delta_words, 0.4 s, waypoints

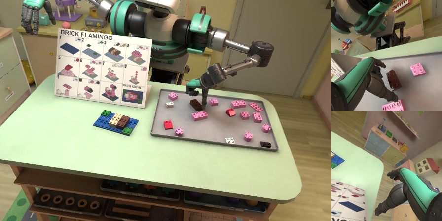R -454 393 964, 0 100 0, -29 0 -96, 96, tips 15 -12 123, 21 106 124, 4 106 125, -13 107 122, -28 104 102. L 188 652 891, 0 100 0, 47 0 -88, 62, tips 15 6 125, 15 -99 125, 6 -43 74, -10 -40 66, -21 -39 59. Base. Camera 1499, 5 63 77, 100 -7 0

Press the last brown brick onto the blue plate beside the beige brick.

R right 0 tipaway 0t500500500 L right 1 down 15 away 2 close 10t500494500i500509500m500500500r500500500l500500500 B500500500
